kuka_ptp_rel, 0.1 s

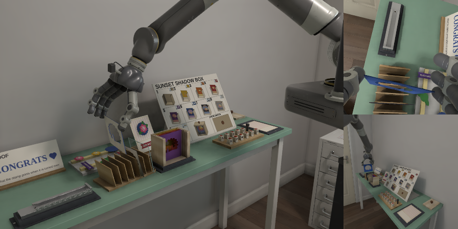R joints -51 45 15 84 15 31 7, 339 704 239, -9 54 -84, 91 39 16, 104, tips 0 -69 176, 30 58 178, 0 59 178, -30 65 178. Torso joints 830. Camera -643 905 538, 88 -38 -29, -39 -92 -1

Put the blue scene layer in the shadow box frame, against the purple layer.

PTP_REL {A1 2.78, A2 -2.58, A3 2.61, A4 5.81, A5 5.23, A6 -7.61, A7 2.07}
GRIP(89.4)
